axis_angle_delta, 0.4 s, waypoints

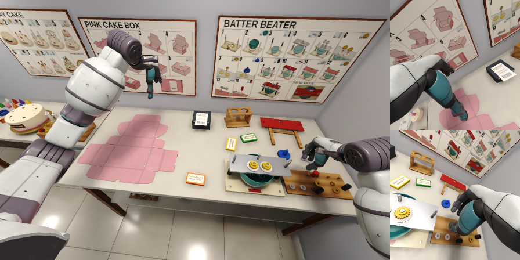R 490 -418 206, 0 0 -100, 97 -25 0, 30, tips 21 33 153, 34 83 155, 9 83 154. L 743 287 348, 0 0 -100, -100 0 0, 119, tips 21 13 152, 30 -130 154, 6 -130 154. Base. Camera 106 10 748, 68 8 -73, 12 -99 0

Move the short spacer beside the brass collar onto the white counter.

right position: -0.3 -14.0 -5.1; rotation: -0.73 -0.56 -0.39 0.3; gripper: 3.0; thumb: 0.0 0.0 0.0; index: 0.0 0.0 0.0; middle: 0.1 0.0 0.0
left position: 0.0 0.0 -0.1; rotation: 0.71 0.70 0.12 0.1
base: 0.0 0.0 0.0
